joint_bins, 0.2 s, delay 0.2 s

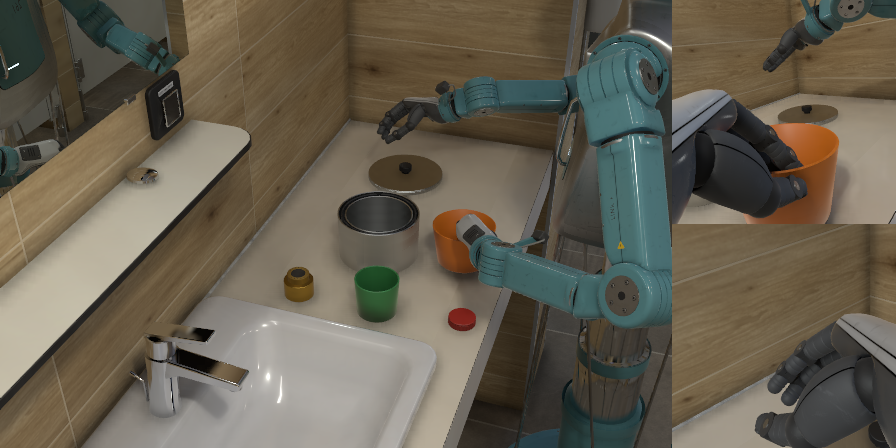R joints 26 18 -47 95 -14 -53 118, 557 -62 1059, 51 62 -59, 77 -64 0, 19, tips 15 30 124, 21 64 125, 4 64 125. L joints -31 34 -12 117 93 -27 -40, 253 126 987, 5 -70 -72, -88 31 -36, 0, tips 16 -40 124, 21 -53 125, 4 -53 125. Torso joints 501. Base. Camera -221 1474 1960, 43 -72 -55, -87 -50 -3

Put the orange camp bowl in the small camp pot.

128 128 128 128 128 128 128 50 128 128 128 128 128 128 128 128 128 133 121 143 149 89 111 180 0 128 128 128 128 128 128 128 128 128 128 128 128 128
